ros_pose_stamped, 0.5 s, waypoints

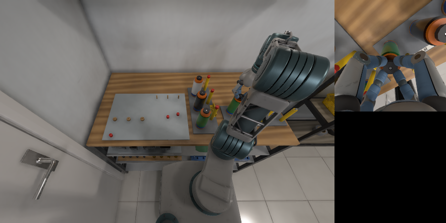R 496 -212 162, 0 0 -100, -98 -21 0, 25, tips 0 -22 157, 23 0 156, 0 22 157, -21 0 157. Base. Head 2 55. Camera 12 165 686, 57 2 -82, 3 -100 0
pose: {position: {x: 0.4959, y: -0.2123, z: 0.1623}, orientation: {x: 0.778, y: -0.629, z: 0.001, w: 0.002}}
gripper: {position: 0.0249}
thumb: {thumb_x: 0.0000, thumb_y: -0.0218, thumb_z: 0.1569}
index: {index_x: 0.0227, index_y: 0.0000, index_z: 0.1564}
middle: {middle_x: 0.0000, middle_y: 0.0221, middle_z: 0.1572}
ring: {ring_x: -0.0214, ring_y: 0.0000, ring_z: 0.1566}
base: {forward: 0.0000, left: 0.0000, turn_left: 0.000}
head: {pan: 0.033, tilt: 0.960}

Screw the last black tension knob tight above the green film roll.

pose: {position: {x: 0.4960, y: -0.2114, z: 0.1681}, orientation: {x: 0.768, y: -0.641, z: 0.001, w: 0.002}}
gripper: {position: 0.0347}
thumb: {thumb_x: 0.0000, thumb_y: -0.0279, thumb_z: 0.1573}
index: {index_x: 0.0289, index_y: 0.0000, index_z: 0.1568}
middle: {middle_x: 0.0000, middle_y: 0.0283, middle_z: 0.1576}
ring: {ring_x: -0.0275, ring_y: 0.0000, ring_z: 0.1570}
base: {forward: -0.0002, left: 0.0000, turn_left: 0.000}
